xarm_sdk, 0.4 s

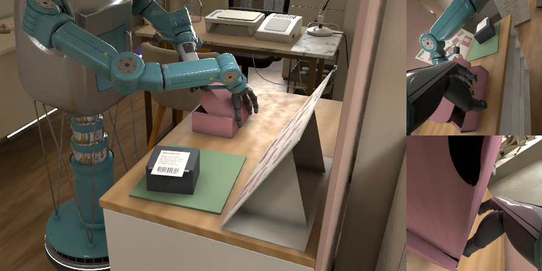R 623 8 865, 24 0 -97, 5 100 1, 94, tips 18 -8 123, 22 97 126, 4 106 125. L 413 30 935, 5 0 -100, -71 70 -4, 53, tips 15 -13 125, 21 -79 126, 3 -83 125. Base. Camera 980 -1252 1486, -33 82 -47, 93 38 1
right.set_servo_cartesian([622.7, 7.9, 865.0, 179.3, 14.0, 177.2])
right.set_gripper_position(836)
right.move_thumb(17.8, -7.6, 122.7)
right.move_index(21.6, 97.1, 126.2)
right.move_middle(4.2, 106.4, 125.3)
left.set_servo_cartesian([413.1, 29.9, 935.3, -177.9, 1.9, -134.8])
left.set_gripper_position(472)
left.move_thumb(14.7, -12.9, 124.5)
left.move_index(20.7, -79.5, 125.9)
left.move_middle(3.2, -82.8, 125.1)
base.move(0.0, 0.0, 0.0)

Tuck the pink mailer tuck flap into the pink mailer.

right.set_servo_cartesian([623.0, 7.6, 864.7, 179.2, 14.1, 177.0])
right.set_gripper_position(850)
right.move_thumb(17.5, -7.5, 123.2)
right.move_index(21.6, 105.0, 124.1)
right.move_middle(4.6, 106.4, 126.1)
left.set_servo_cartesian([422.6, 22.8, 988.5, -177.8, 1.5, -132.1])
left.set_gripper_position(463)
left.move_thumb(14.7, -12.8, 124.5)
left.move_index(20.7, -79.7, 125.9)
left.move_middle(4.2, -80.3, 124.9)
